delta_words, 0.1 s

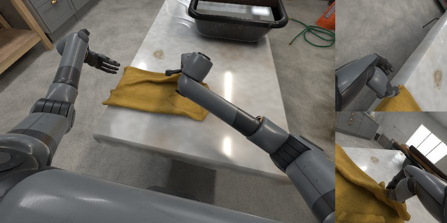R 75 475 514, 0 97 25, 1 -25 97, 0, tips 15 37 124, 24 52 125, 6 52 126, -13 48 121. L -267 538 637, 89 45 2, 38 -73 -57, 46, tips 17 -16 123, 26 -78 124, 6 -78 125, -15 -78 121. Base. Head 12 57. Camera 1278, 0 84 54, 100 0 0

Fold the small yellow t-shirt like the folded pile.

R right 0t507539479i498475487m500487492r500501500 L right 12 down 4 near 1 tipnear 1 ccw 3 tipright 2 open 1t500500500i500500500m500500500r500500500 B500500500
